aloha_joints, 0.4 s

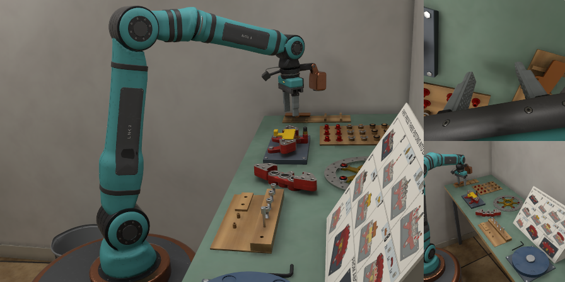R joints -35 7 100 0 72 13, 605 373 72, 0 -1 -100, -36 93 -1, 63. Camera 550 -1178 505, -15 94 -32, 99 12 -9
[-0.604, 0.130, 1.753, -0.008, 1.257, 0.235, 0.57]

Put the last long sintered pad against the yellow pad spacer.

[-0.693, 0.264, 1.613, -0.002, 1.257, 0.806, 0.57]
